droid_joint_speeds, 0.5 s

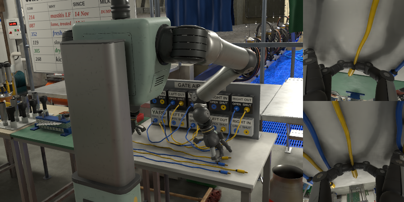R joints 76 19 -125 92 -70 -26 168, 445 -218 1, 10 -36 -93, 99 4 10, 0, tips 0 -11 127, 23 97 134, 0 6 129, -23 84 143. L joints 73 37 -118 90 -65 -31 146, 478 333 1, 11 35 -93, -99 4 -10, 0, tips 0 11 127, 23 -96 135, 0 -6 130, -23 -84 143. Torso joints 834. Base. Camera -842 -633 668, 83 49 -27, 50 -87 -6

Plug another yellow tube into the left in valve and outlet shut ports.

[0.26, 0.11, 0.08, 0.45, -0.22, 0.03, 0.14, 1.00, 0.000, -0.006, 0.007, 0.000, -0.004, 0.003, 0.000, 0.008, 0.013, 0.000, -0.010, 0.004, 0.29, 0.25, -0.01, 0.55, -0.23, -0.02, 0.13, 1.00, 0.000, 0.006, 0.007, 0.000, 0.004, 0.003, 0.000, -0.007, 0.015, 0.000, 0.005, 0.003, 0.002, 0.000, 0.000, 0.000]
